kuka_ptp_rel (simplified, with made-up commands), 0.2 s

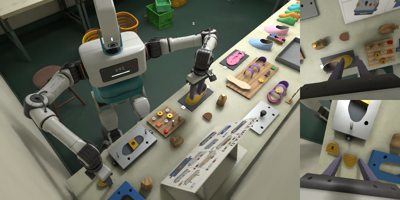R joints 114 31 -123 71 -64 79 -88, 566 -251 22, -1 0 -100, 87 49 -1, 69. L joints 115 69 -91 113 107 -107 -121, 380 330 119, 0 0 -100, 23 -97 0, 44. Torso joints 206. Base. Camera 944 -150 954, -59 23 -77, 40 92 -4

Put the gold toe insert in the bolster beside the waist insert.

R: PTP_REL {A1 0.02, A2 0.17, A3 -0.06, A4 0.37, A5 -0.19, A6 -0.32, A7 0.21}
R: GRIP(52.0)
